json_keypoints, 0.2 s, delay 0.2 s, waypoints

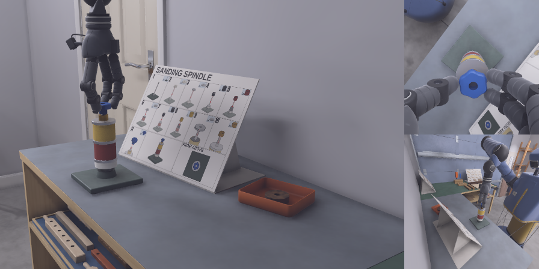R 615 148 209, 0 0 -100, 52 85 0, 37, tips 0 -30 177, 15 30 179, -15 29 178. Base. Camera 593 -1005 425, 22 94 -26, 97 -23 1
{"arm": {"points": [614.8, 147.8, 328.7, 600.0, 123.8, 208.7, 629.6, 172.1, 208.7], "thumb": [0.0, -29.8, 176.6], "index": [15.2, 29.6, 178.6], "middle": [-15.2, 29.3, 178.4]}, "base": [0.0, 0.0, 0.000]}

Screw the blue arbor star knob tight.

{"arm": {"points": [614.3, 148.2, 328.7, 621.3, 114.3, 208.6, 606.3, 182.8, 208.9], "thumb": [0.0, -36.6, 176.6], "index": [15.2, 35.6, 178.6], "middle": [-15.2, 36.2, 178.4]}}
